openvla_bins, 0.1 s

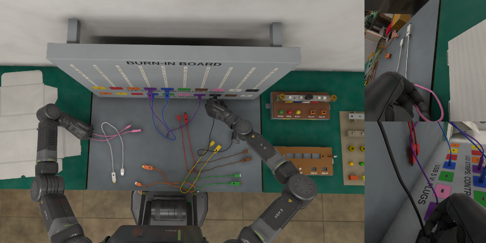R 148 -96 1226, 0 -73 69, -100 -1 -1, 0, tips 18 36 106, 19 53 108, 6 43 73, -10 40 65, -21 39 59. L -440 39 1273, 26 -9 96, -63 -77 10, 0, tips 16 -42 107, 19 -51 108, 7 -45 63, -10 -43 56, -22 -42 51. Base. Camera 1275, 1 -13 -99

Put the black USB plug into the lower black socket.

128 127 128 128 128 128 0 128 130 127 129 126 127 128 128 128 128 128 127 128 128 128 128 128 128 128 128 128 0 128 128 128 128 128 128 128 128 128 128 128 128 128 128 128 128 128 128
